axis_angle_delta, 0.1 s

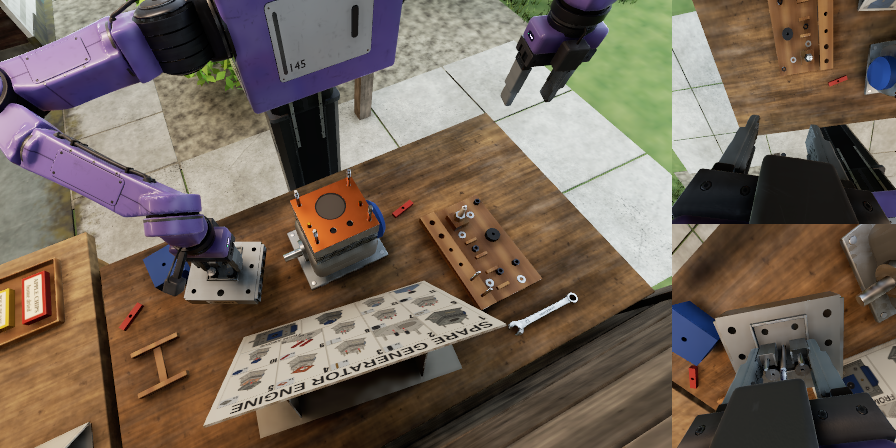R 349 -350 915, -1 0 -100, 44 90 0, 55. L 390 266 1126, 0 0 -100, -35 -94 0, 60. Base. Camera 673 -217 1539, -43 16 -89, 43 90 -4

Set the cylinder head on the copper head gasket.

right position: 0.0 0.4 2.8; rotation: -0.01 -0.05 -1.00 11.5; gripper: 4.5
left position: -0.1 0.1 0.0; rotation: -0.03 -0.91 0.41 0.1
base: 0.0 0.0 0.0
